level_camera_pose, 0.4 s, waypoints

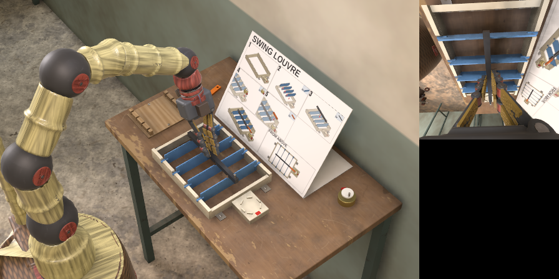R -62 1463 1293, 22 93 -30, 81 0 59, 11. Base. Camera 1551, -3 74 67, 100 4 0
R485866573522593470581500559011 B500500500

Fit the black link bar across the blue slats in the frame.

R485868573522593470581500559000
